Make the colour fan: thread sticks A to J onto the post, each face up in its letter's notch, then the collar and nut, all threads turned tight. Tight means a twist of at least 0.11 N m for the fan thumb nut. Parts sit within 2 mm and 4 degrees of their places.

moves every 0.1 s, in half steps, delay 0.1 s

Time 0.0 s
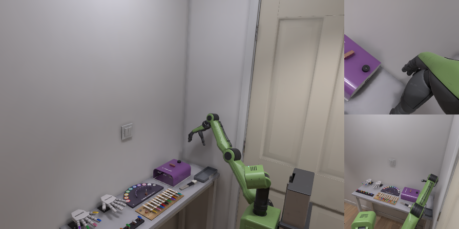C516 R546674677500600500415500553096t515488623i521606624m504606625r487607622e597674621

hold
Rm500498500
Ri498500500m500481499r500489501
Ri496500500m500456485r500458494
Ri495500500m502445462r502437467
Rm502460457r503450448
Ri498500500m502483470r502479458
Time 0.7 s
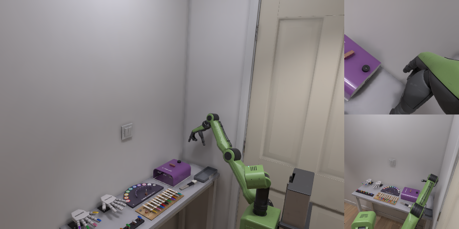C516 R546674677500600500415500553073t515488623i516604624m505547591r489543590e597674621

Rr501497480
Rm500499494r500499493
Rm500500495r500500495
R500498500
R500492500e500492500
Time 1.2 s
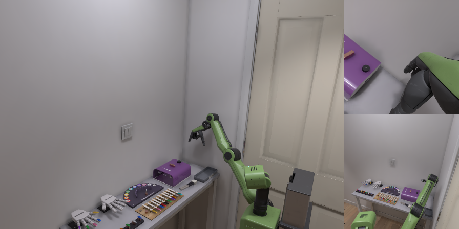C516 R546674677500600500415500553072t515488623i515605624m506543575r490540567e597674621

R500482500e500482500
R500474500e500474500
R500466500e500466500
R500460500e500460500
R500452500e502454499
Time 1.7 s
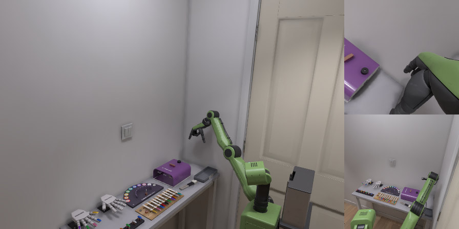C516 R546668677500600500415500553072t515488623i515606624m506543574r490540566e597668621

R500444500e501452498
R498444501e501450498
R498448501e501452498
R498450501e502452499
R498452501e500454500
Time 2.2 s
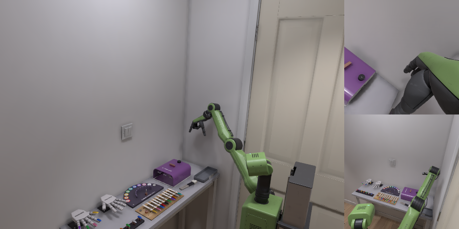C516 R546655677499600501415499553072t515488623i515606624m506543574r490540566e597656621

R498450501e502454499
R499450502e502454499
R499450502e502454499
R499450502e500454500
R499450502e500454500
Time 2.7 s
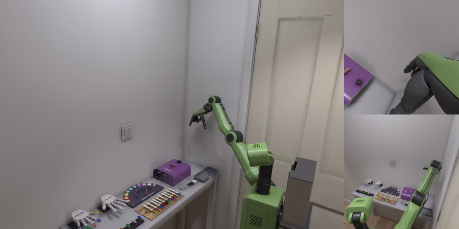C516 R546642677499600501415499553072t515488623i515606624m506543574r490540566e597643621

R498450501e500454500
R498450501e502454499
R499450502e502454499
R499450502e502454499
R499452502e502454499
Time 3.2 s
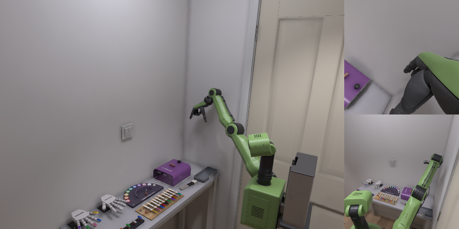C516 R546629677499600501415498553072t515488623i515606624m506543574r490540566e597631621

R498452501e500454500
R498452501e500454500
R498450501e500454500
R499450502e502454499
R501450502e502454499
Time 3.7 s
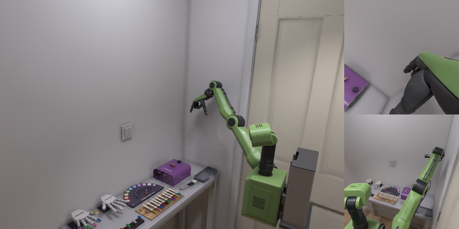C516 R546617677499600501415499553072t515488623i515606624m506543574r490540566e597618621

R501450502e502454499
R498452501e500454500
R498450501e500454500
R498452501e500454500
R499456502e500456500
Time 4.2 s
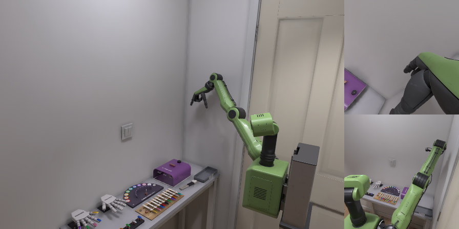C516 R546603677499600501415499553072t515488623i515606624m506543574r490540566e597603621

R499466502e499460502
R499474502e499470502
R500484500e500482500
R501492498
hold
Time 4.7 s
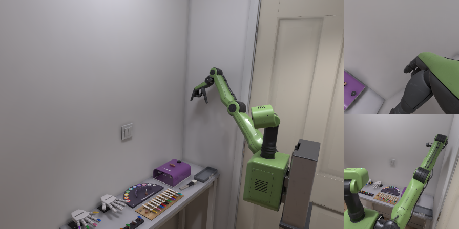C516 R546598677500600500415500553072t515488623i515606624m506543574r490540566e597597621

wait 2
R500498500
R500492500e500492500
R500484500e500484500
R500476500e500476500
R499470498e500470500
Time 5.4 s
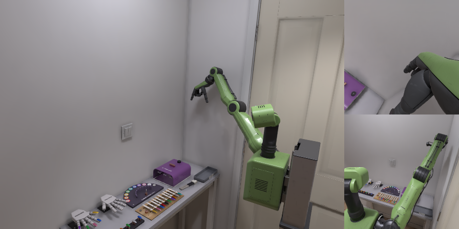C516 R546595677500600500415500553072t515488623i515606624m506543574r490540566e597594621

R500462500e500462500
R500454500e500456500
R500446500e501452498
R498442501e503450497
R498444501e501450498
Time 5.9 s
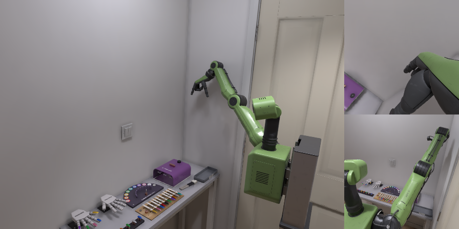C516 R546586677500600500415500553072t515488623i515606624m506543574r490540566e597585621

R498450501e502452499
R498450501e502454499
R498450501e500454500
R498450501e500454500
R499452502e500454500
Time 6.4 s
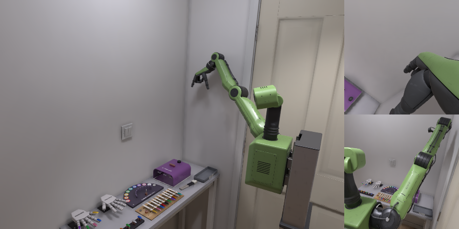C516 R546572677499600501415499553072t515488623i515606624m506543574r490540566e597572621

R499452502e500454500
R501452502e502454499
R500450500e502454499
R498450501e502454499
R498450501e500454500
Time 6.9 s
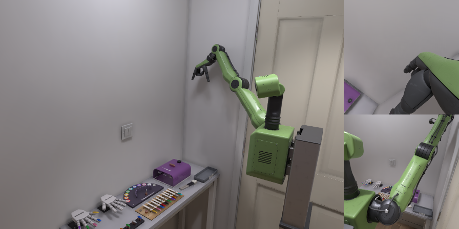C516 R546560677499600501415499553072t515488623i515606624m506543574r490540566e597560621

R498450501e500454500
R499450502e500454500
R499452502e500454500
R499450502e502452499
R498450501e502452499
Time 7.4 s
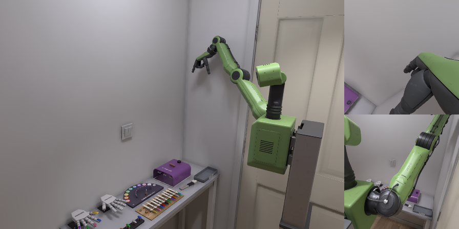C516 R546547677499600501415499553072t515488623i515606624m506543574r490540566e597547621

R500450500e500454500
R500452500e500454500
R499450502e500454500
R499450502e502454499
R498450501e502454499
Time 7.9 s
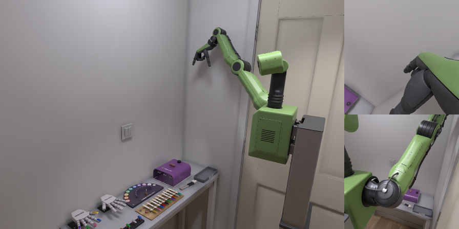C516 R546533677499600501415499553072t515488623i515606624m506543574r490540566e597532621

R498452501e500454500
R498456501e500456500
R498462501e499458502
R500470500e499468502
R500480500e500480500
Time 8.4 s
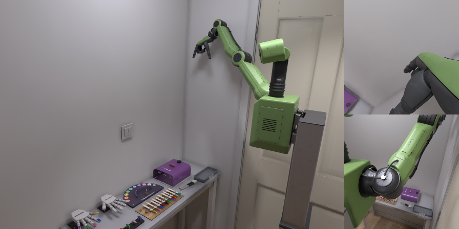C516 R546522677500600500415500553072t515488623i515606624m506543574r490540566e597521621

R500490500e500490500
hold
hold
hold
B500500503
B500500512
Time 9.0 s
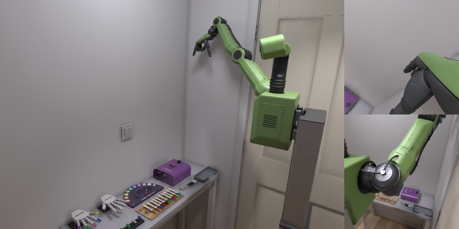C516 R546521677500600500415500553072t515488623i515606624m506543574r490540566e597520621

B500500526
R495500497 B500500540
B500500552
R492500494 B500500562
B500500570
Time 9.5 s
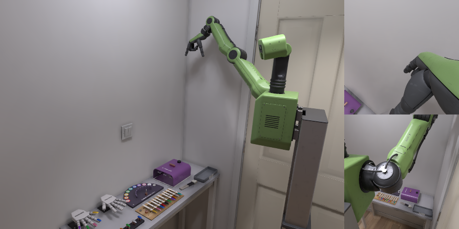C516 R526521666500600500409500542072t515488623i515606624m506543574r490540566e582519616

B500500575
B500500577
B500500578
B500500575
B500500571
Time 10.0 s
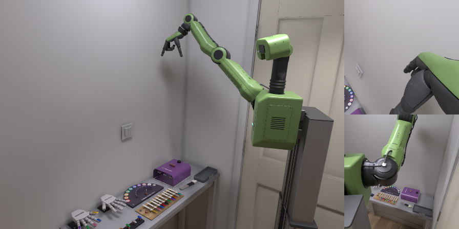C516 R493521637500600500402500518072t515488623i515606624m506543574r490540566e561520604

B500500563
B500500554
B500500543
R503498503 B500500530
B500500517
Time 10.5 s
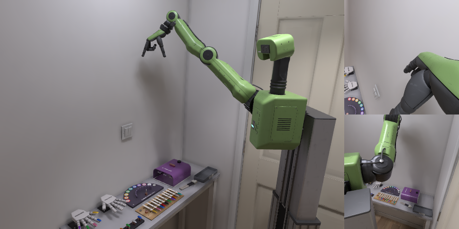C516 R470521604500600500400500495072t515488623i515606624m506543574r490540566e543520586

B503500509
R504500505 B510500515
R501500502 B522501530
R490504495 B533501547
B542502558
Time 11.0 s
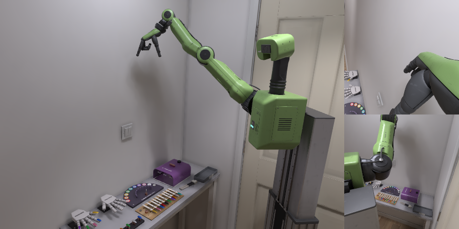C516 R463520596499600500401499489072t515488623i515606624m506543574r490540566e536520582

R482506487 B548503568
R493502490 B551503573
B550503571
B547503566
B541503559
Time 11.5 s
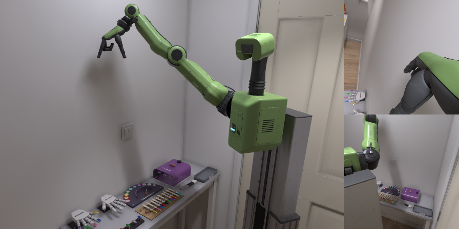C516 R420521543500600500407500463072t515488623i515606624m506543574r490540566e493520548

B533502546
R503498503 B522501530
R507496508 B510501513
R513494517
hold
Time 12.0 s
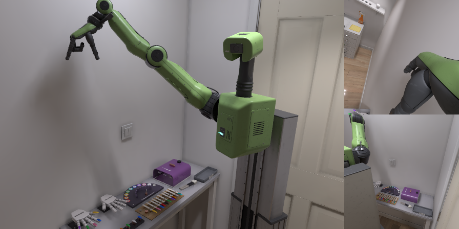C516 R405521515500600501412501452072t515488623i515606624m506543574r490540566e480520533

hold
hold
hold
R487520498501502498500t500506502i500494502 B500500500
R483540507505506494500t500512501i500489501
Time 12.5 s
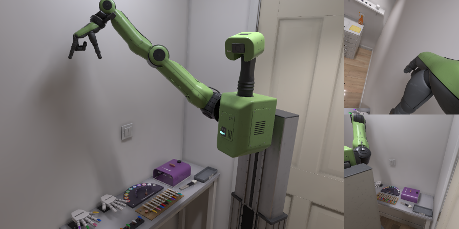C516 R407521517500600500412500452072t515488623i515606624m506543574r490540566e481520534

R470568511507512494500t500511501i500488501
R457594510508516493500t500511500i500489500
R452610506511516495500t500510500i500488500
R458614506513516500500t500512500i500488500
R469612509514516504500t500511500i500489500
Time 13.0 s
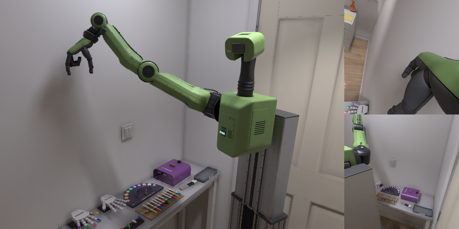C516 R398539519505600506408507462047t515504625i515588626m506543574r490540566e469539530

R479610514512516507500t500510500i500488500
R489612520514514511500t500510500i500488500
R495616520514514513500t500509500i500488500
R502616520514512513500t500509500i500488500
R508612521514512513500t500510500i500494500
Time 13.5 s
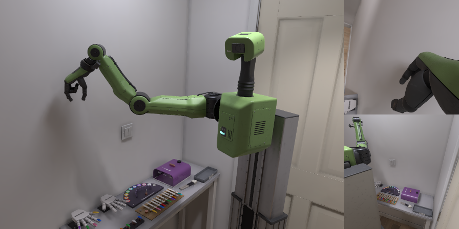C516 R393572524498598519403503477019t515522625i516567626m506543574r490540566e462582532

R517614522515510514500t500505500
R524612526515508516500t501511497i502487496m500500499r500500499
R531610527515506514500t500503500i500498500m500501500
R535610527514504513500t500507498i501493498m500500499
R537606529516500512500t501518493i502484493m500500497r500501498
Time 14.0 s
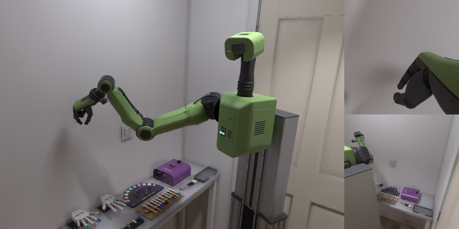C516 R397599530488594531402492484002t516533623i517555624m506544574r490540566e469609541

R542606529516498512500t500501500i499500500m500500501r500500501
R546606530515496510500t501507498i501496498m500500499r500500499
R549604532515492510500t499494503i498510503m500500502r500500501
R551600531515490508500
R555600530514488504500r500500501
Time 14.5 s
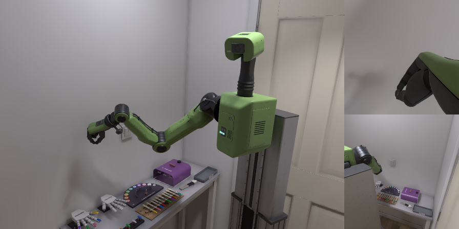C516 R409629540475586544404483478000t515537623i516555624m506544573r490540565e493633565

R556598529513484502500
R561598530513482500500i500501500
R563596532512480499500
R565596531511478495500
R567594530510476493500
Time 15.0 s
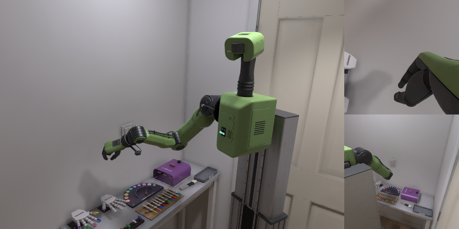C516 R422651548467581549408485464004t515533625i516560625m506544574r490540566e511635583

R570592532510474491500
R572588533507474488500
R574586533504476486500
R578584533501476483500
R581582535499476482500
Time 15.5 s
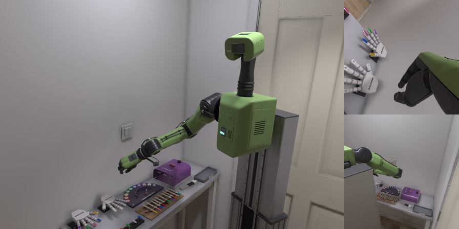C516 R440674556463580547418496443004t515533625i516560625m506544574r490540566e526624602

R584578538496476478500
R586572539493480477500
R587566541491482476500
R587562541486486475500
R585560542482490474500
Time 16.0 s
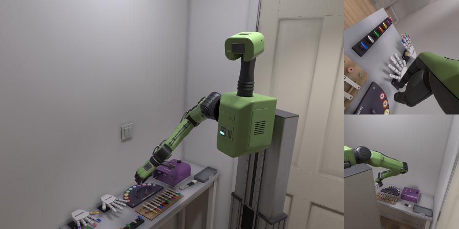C516 R462694566470588537432507427004t515533625i516560625m506544574r490540566e532609613

R581552541481496476500
R561536532484498482500
R539520520488500489500
R517510510
R505502503
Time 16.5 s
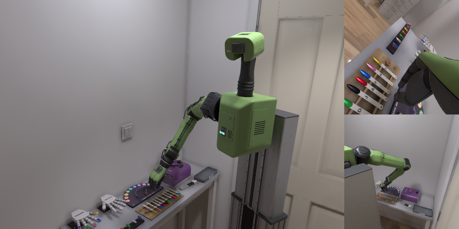C516 R480706574485596522437508423004t515533625i516560625m506544574r490540566e535602616

hold
hold
hold
hold
R499512498497500505500
R501526498495502510500
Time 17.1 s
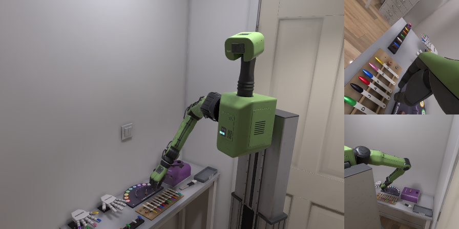C516 R480707574485597522437508423004t515533625i516560625m506544574r490540566e537603616

R503548497490502515500
R505562496489500520500
R505556494492500517500
R503536495497500511500
R499518496
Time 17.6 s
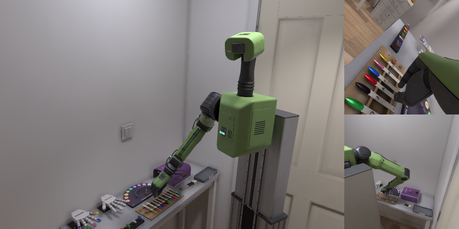C516 R481718573473595515436494424004t515533625i516560625m506544574r490540566e550619609

hold
hold
hold
hold
hold
